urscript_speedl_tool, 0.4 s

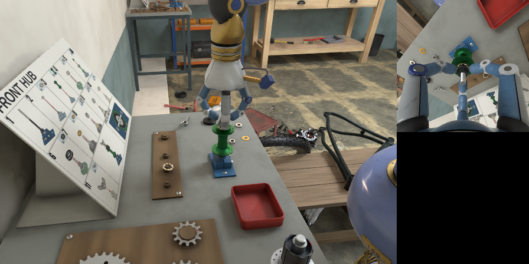R 55 326 565, 1 100 0, -89 1 -46, 28, tips 0 -22 133, 19 11 133, -19 11 132. Base. Camera 451, -1 53 85, 100 1 0

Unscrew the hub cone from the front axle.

speedl(in_tool([-0.001, -0.001, -0.002, -0.01, -0.01, 2.24]), a=5)
rq_move(204)
set_thumb([0.000, 0.000, 0.000])
set_index([0.000, 0.000, 0.000])
set_middle([0.000, 0.000, 0.000])
set_base([0.000, 0.000, 0.000])
